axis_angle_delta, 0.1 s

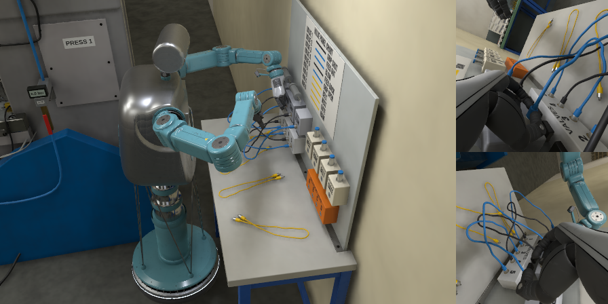R 428 -126 265, 50 0 -87, 0 100 0, 13, tips 17 28 106, 17 67 108, 6 44 75. L 563 72 207, 33 -5 -94, 15 99 0, 2, tips 20 -35 106, 18 -58 108, 7 -46 63. Base. Camera 109 -1550 1245, 10 79 -61, 99 -14 -2

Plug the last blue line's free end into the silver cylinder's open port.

right position: 0.0 0.0 0.0; gripper: 1.2; thumb: -0.1 0.0 0.0; index: 0.0 0.0 0.0; middle: 0.0 0.0 0.0
left position: -1.5 0.3 2.0; rotation: 0.31 0.17 -0.93 0.1; gripper: 0.3; thumb: 0.0 0.1 0.0; index: 0.0 -0.1 0.0; middle: 0.0 0.0 -0.1
base: 0.0 0.0 0.0
